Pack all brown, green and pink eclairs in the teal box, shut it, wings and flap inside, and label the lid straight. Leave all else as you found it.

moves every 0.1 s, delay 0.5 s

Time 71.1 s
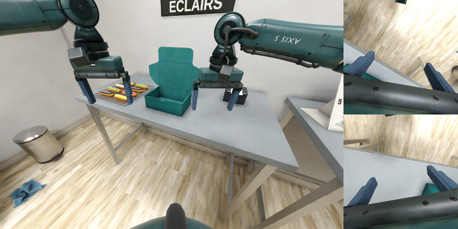C535 R536554332500600499400500503110e597511290 L455544329499600501400499504110e398501281 E502535

hold
R500499500 L500498500
R500494500e500494500 L500494500e500494500
R500488500e500488500 L500489500e500488500
R500483500e500483500 L500484500e500483500
R500479500e500480500 L500479500e500480500
R500474500e499477500 L500474500e501478500
R500475500e499478500 L500475500e501478500
R500479500e500479500 L500479500e500479500
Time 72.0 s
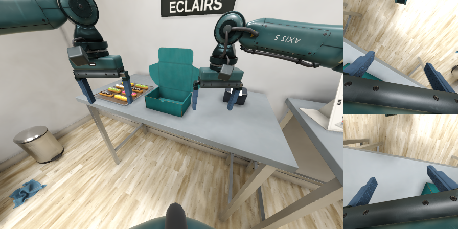C535 R536554332500600499400500503110e597512290 L455544329499600500400499504110e398502281 E502535

R500481500e500479500 L500480500e500479500
R500480500e500480500 L500480500e500480500
R500480500e500481500 L500481500e500481500
R500480500e500481500 L500481500e500481500
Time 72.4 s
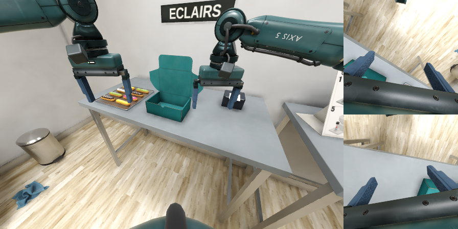C535 R536552332500600499400500503110e597511290 L455542329499600501400499504110e398502281 E502535

R500482500e500481500 L500481500e500481500
R500481500e500480500 L500480500e500481500
R500481500e500481500 L500482500e500481500
R500481500e500481500 L500482500e500481500
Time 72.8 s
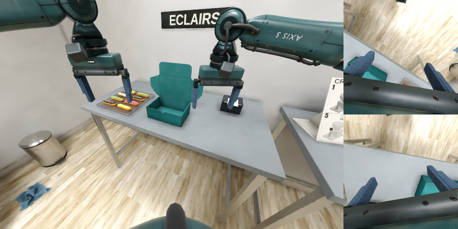C535 R536552332500600499400500503110e597511290 L455542329499600501400499504110e398502281 E502535

R500482500e500481500 L500481500e500481500
R500481500e500481500 L500480500e500480500
R500481500e500481500 L500481500e500480500
R500481500e500481500 L500482500e500481500
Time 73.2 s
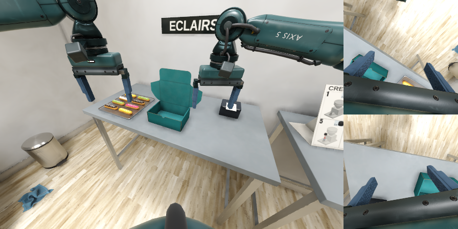C535 R536552332500600499400500503110e597511290 L455542329499600501400499504110e398502281 E502535

R500481500e500481500 L500481500e500481500
R500483500e501482500 L500483500e499482500
R500488500e502484501 L500488500e498483501
R501494500e502491500 L500495500
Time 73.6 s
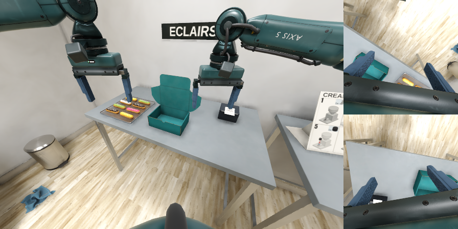C535 R536552332500600499400500503110e597511290 L455542329499600500400499504110e398502281 E502535

R500499500
hold
L500498500
R500499500
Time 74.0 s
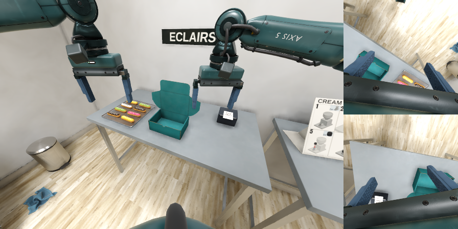C535 R536553332500600499400500503110e597511290 L455543329499600501400499504110e398502281 E502535

hold
hold
R498500499499500501500
R496500497499499503500
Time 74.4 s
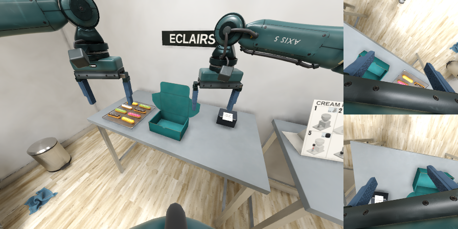C535 R536554332500600499400500503110e597511290 L455545329499600500400499504110e398502281 E502535

R493500495498498505500e503498497
R490499493498497507500e503496496
R487498491497497510500e505498496
R485498489496497512500e506499495
R483496487496497514500e507498494
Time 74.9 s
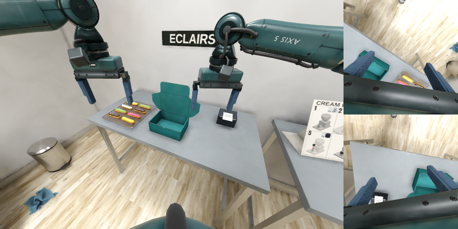C535 R536554332499600498400499503110e597511290 L455544329499600501400499504110e398501281 E502535

R480493486495497515500e507498494
R477491485494498518500e507498494
R475488484494498520500e509499492
R475483484495499522500e510499491
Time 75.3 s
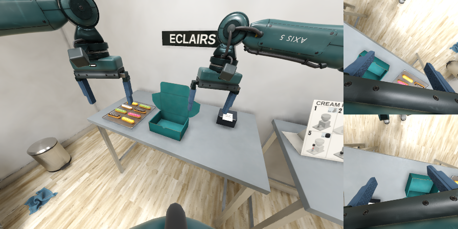C535 R531554328486599494401486499110e599511289 L455544329499600501400499504110e398502281 E502535

R474478485494501523500e511499490
R475474486493503524500e511499490
R476469489493505526500e512499489
R478465493493507527500e513500488
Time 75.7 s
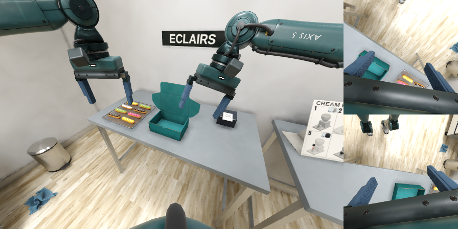C535 R522550322462591486408462498110e602510286 L455544329499600501400499504110e398501281 E502535

R482461498493510527500e512501488
R486458504492512527500e512501487
R490458510490515526500e512501487
R496459516488518525500e511501488
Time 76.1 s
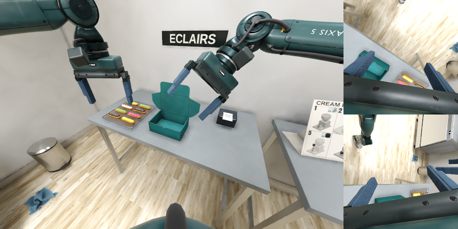C535 R510540316432571480427432505110e606509282 L455544329499600501400499504110e398502281 E502535

R501461522485520523500e510501489
R505466527481521522500e508502491
R508473532477521520500e506502493
R511480536472521518500e503500496
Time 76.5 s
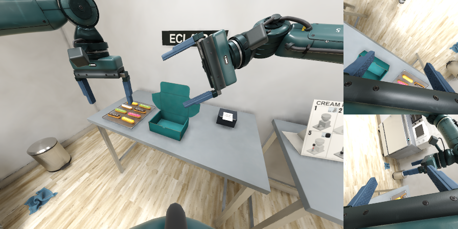C535 R503522316407535488463410523110e612509277 L455544329499600500400499504110e398501281 E502535

R513486539467521518500e501500498
R516494543462521518500e499500501
R520504549457522519500e497500504
R528514554452525521500
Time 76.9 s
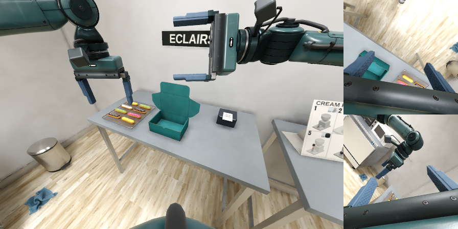C535 R504507327401502514505414551110e616509272 L455544329499600501400499504110e398501281 E502535

R539524555449528522500
R549531550452530520500
R556536541457531518500
R560539530461532515500
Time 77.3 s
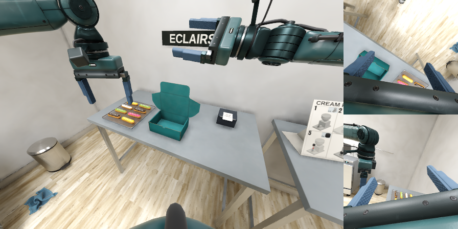C535 R510502345412493547545458578110e616509271 L455544329499600500400499504110e398502281 E502535

R563541520464532513500
R562540509467531512500e505506497
R559539499469530511500e506507497
R555537491470529510500e505505497
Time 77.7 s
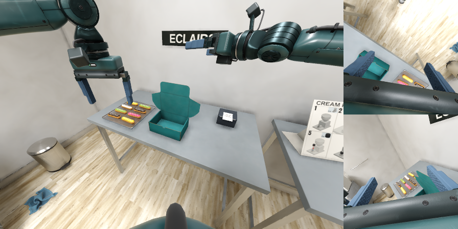C535 R528514367439517577578531555110e616509272 L455544329499600501400499504110e398501281 E502535

R551534484472528509500e504504497
R545532478473527508500e504504497
R539528474475525507500e504504497
R534524472476523506500e503503497
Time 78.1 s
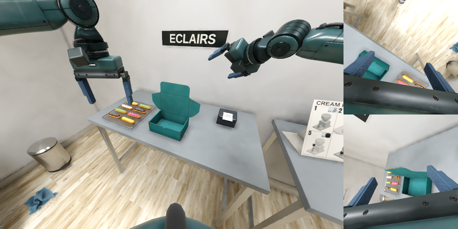C535 R555532374471552580579561490110e617512271 L455544329499600500400499504110e398501281 E502535

R530520470478521505500e503503497
R526516470480519504500e503503497
R522513471481517503500e502502498
R518510472483515503500e502503499
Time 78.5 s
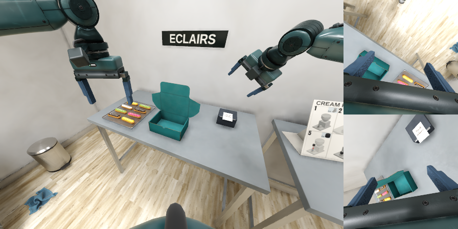C535 R577547366492580560554554436110e620514270 L455544329499600501400499504110e398502281 E502535

R515507475485514502500e502503499
R512505477487512502500
R510503480488510501500
R508502484490508501500
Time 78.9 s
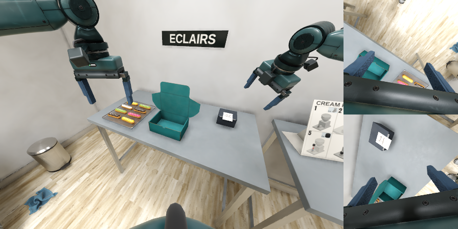C535 R589555352499595533525532409110e621516268 L455544329499600500400499504110e398501281 E502535

R505501487493506501500
R504501490495504500500
R503500494496502500500
hold
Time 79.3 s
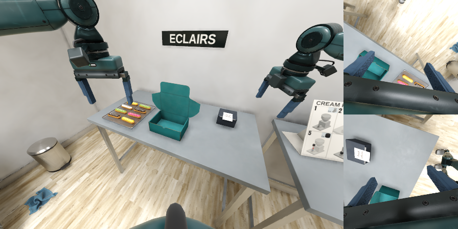C535 R595558341500599511505511401110e623517267 L455544329499600501400499504110e398501281 E502535

hold
hold
hold
B501501499
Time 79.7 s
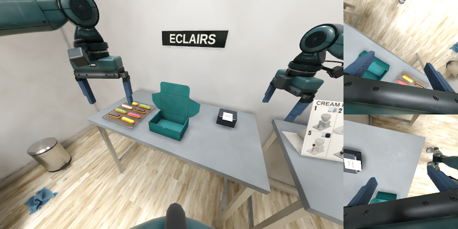C535 R598558336500600501497501400110e623517267 L455544329499600501400499504110e398501281 E502535

B503504497
B507508495
B510511492
B513515489
B516519486
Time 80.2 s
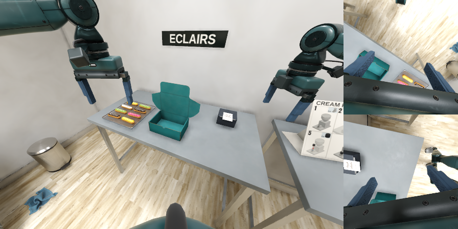C535 R598558336500600500497500400110e623517267 L455544329499600501400499504110e398501281 E502535

B520522484
B523524482
B525527480
B526530478
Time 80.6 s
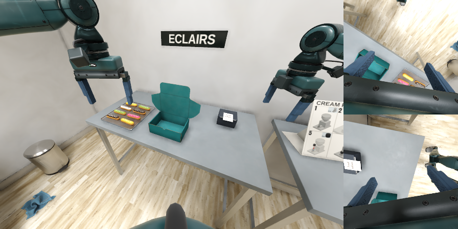C535 R598558336500600500497500400110e623517267 L455544329499600501400499504110e398501280 E502535

B528532477
B530533475
B532535474
B533536473
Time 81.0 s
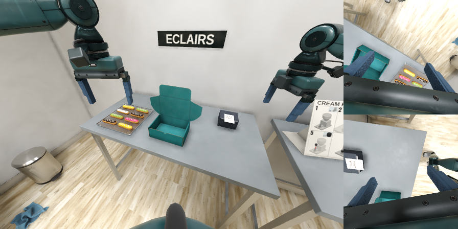C535 R598558336500600500497500400110e624517266 L455544329499600501400499504110e399501279 E502535

B534536473
B534537473
B534537473
B534537473
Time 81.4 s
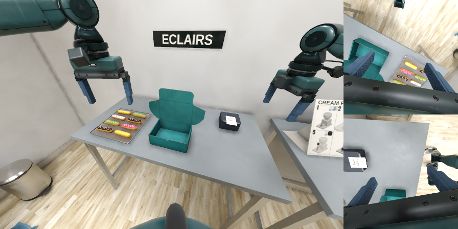C535 R598558336500600500497500400110e624517266 L455544329499600501400499504110e399501279 E502535

B533536473
B531535474
B530533475
B529531477
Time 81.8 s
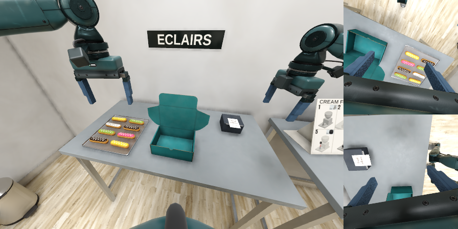C535 R598558336500600500497500400110e624517266 L455544329499600500400499504110e399501278 E502535

B527529478
B524527480
B522524482
R500500499 B519521484
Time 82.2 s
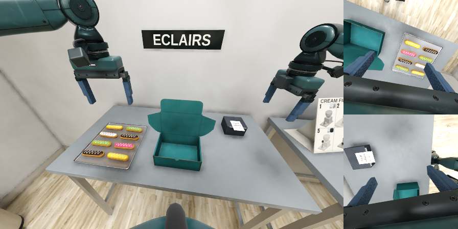C535 R598558336500600500497500400110e624517266 L455544329499600500400499504110e399501279 E502535

B516518487
B513515489
B510511492
B506508495
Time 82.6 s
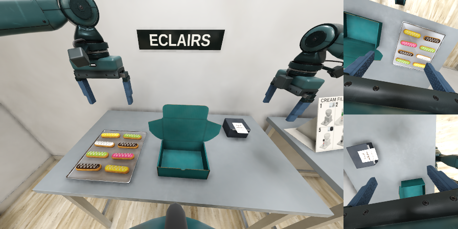C535 R598558336500600500497500400110e624517266 L455544329499600500400499504110e399501279 E502535

B503504497
hold
hold
hold
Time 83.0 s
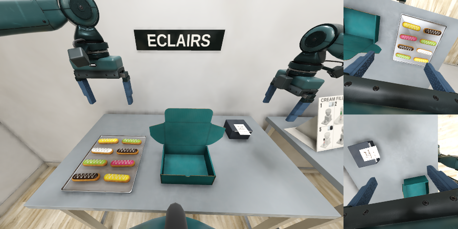C535 R598558336500600500497500400110e623517267 L455544329499600500400499504110e398501280 E502535

hold
hold
E502509
E505531
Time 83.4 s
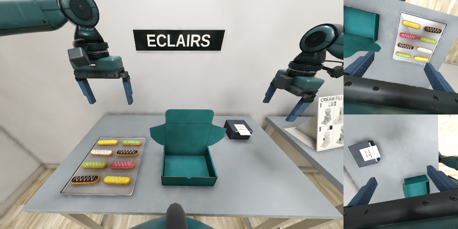C535 R598558336500600500497500400110e623517267 L455544329499600500400499504110e398501282 E502535

E509552
E510559
E507544
hold
hold
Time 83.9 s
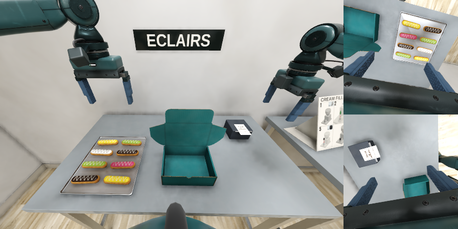C536 R598558336500600500497500400110e623517267 L455544329499600501400499504110e398501282 E502536

hold
hold
hold
hold
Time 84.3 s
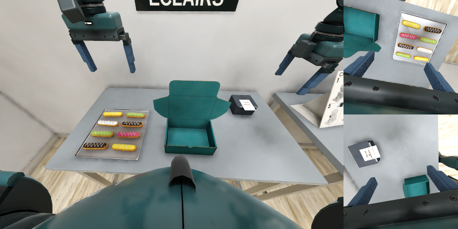C548 R602553335500600500493500400110e624513264 L459539333499600501400499508110e400497288 E504548

L499505500500505500460
L497511500500511500460
L494519500500517500460
L492525500500523500460
L491532500500529500460
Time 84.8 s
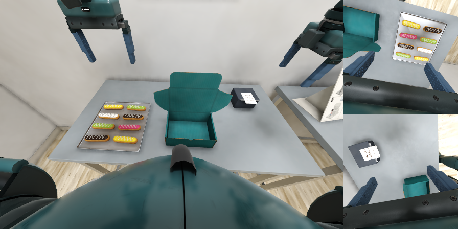C550 R602553335500600500493500400110e624512264 L459539334499600501400499508110e400496289 E504550

L491538499500533500464e487520500
L490544499500535500500e487520499
L489548499500536500500e488523500
L490554499500535500500e489525501
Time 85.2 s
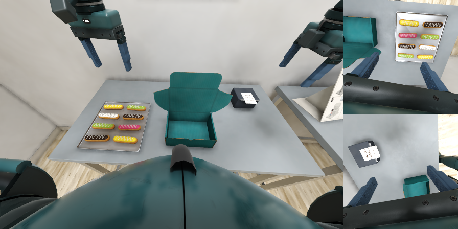C550 R602553335500600500493500400110e624512264 L457545334499600500404499528087e398499289 E504550

L491558500500533499500e491526502
L492560500500530499500e494525503
L493561499500527500500e496524504
L494560499500524500500e498523505
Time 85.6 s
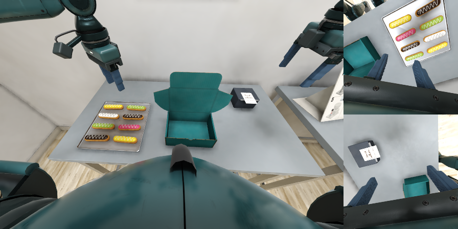C550 R602553335500600500493500400110e624512264 L453563334499600501430499571051e393508290 E504550

L495556499500521500500e502521507
L497544499501516500500
L498530500501511500500
L498515500500506500500
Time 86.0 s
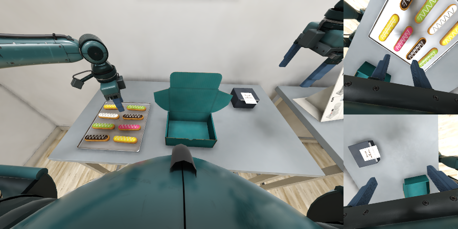C550 R602553335500600500493500400110e624512264 L449589334500600500471500596046e389519291 E504550

hold
hold
hold
hold
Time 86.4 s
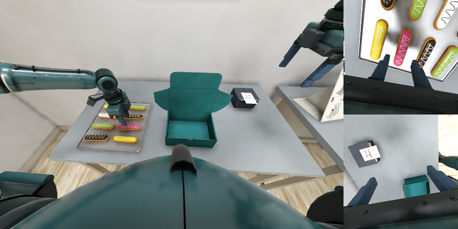C550 R602553335500600500493500400110e624512264 L447611333500600500500500600046e389528293 E504550

L500510501
L500521502500499500500
L500526501
L500525501
L500523500
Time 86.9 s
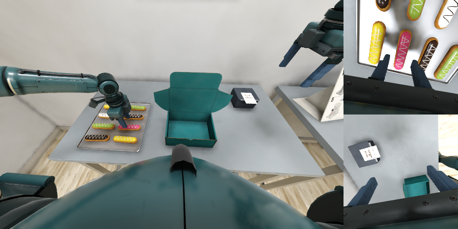C550 R602553335500600500493500400110e624512264 L447613333500600500503500600046e389530294 E504550

L499519500500500500497
L500511500
L500503500500500500496
L500500500e501497502
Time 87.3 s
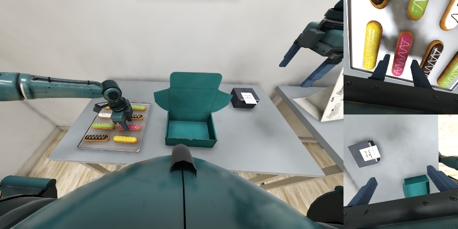C550 R602553335500600500493500400110e624512264 L447622334500600500502500600046e391533296 E504550

L500500500500500500497
L500500500
L500500500500500500497
hold
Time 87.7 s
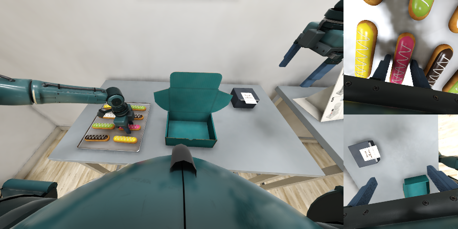C550 R602553335500600500493500400110e624512264 L447628334500600500502500600042e392537297 E504550

L500500500500500500497
hold
L500500500500500500497
hold
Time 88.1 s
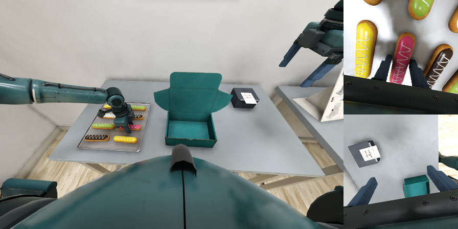C550 R602553335500600500493500400110e624512264 L447628334500600500502500600036e393537297 E504550

L500500500500500500497
hold
hold
L500500500500500500497
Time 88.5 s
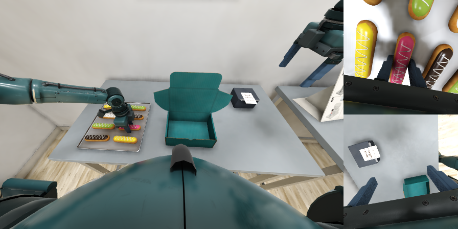C550 R602553335500600500493500400110e624512264 L447628334500600500502500600031e393537297 E504550

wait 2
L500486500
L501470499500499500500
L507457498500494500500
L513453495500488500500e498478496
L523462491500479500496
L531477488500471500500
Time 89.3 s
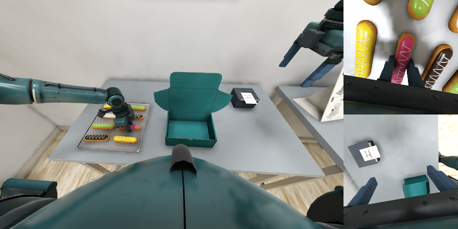C550 R602553335500600500493500400110e624512264 L447628334500600500502500600027e393537297 E504550

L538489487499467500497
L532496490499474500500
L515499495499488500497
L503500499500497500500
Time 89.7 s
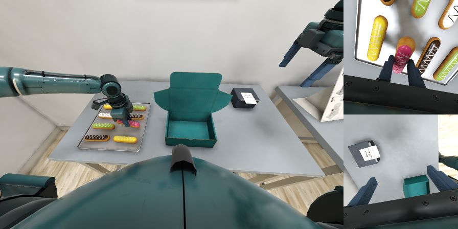C550 R602553335500600500493500400110e624512264 L450611333500600500493500600029e391529295 E504550

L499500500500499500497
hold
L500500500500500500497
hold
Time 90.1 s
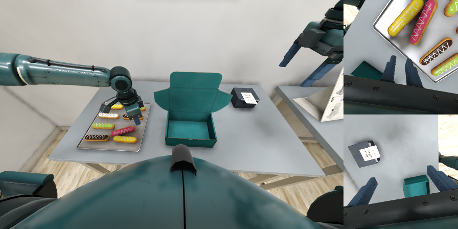C550 R602553335500600500493500400110e624512264 L464605328500600500452500588022e398526301 E504550

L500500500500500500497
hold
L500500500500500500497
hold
